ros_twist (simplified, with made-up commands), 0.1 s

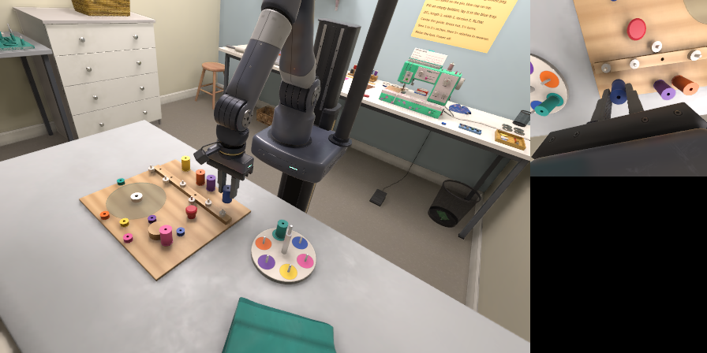R 431 15 75, 0 0 -100, 5 -100 0, 27. Base. Camera 889 354 546, -72 -37 -58, -54 83 14

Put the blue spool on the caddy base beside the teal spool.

twist: {linear: {x: -0.015, y: 0.179, z: 0.107}, angular: {x: -0.01, y: -0.01, z: 0.41}}
gripper: {position: 0.021}
cmd_vel: {linear: {x: 0.000, y: 0.000}, angular: {z: 0.00}}
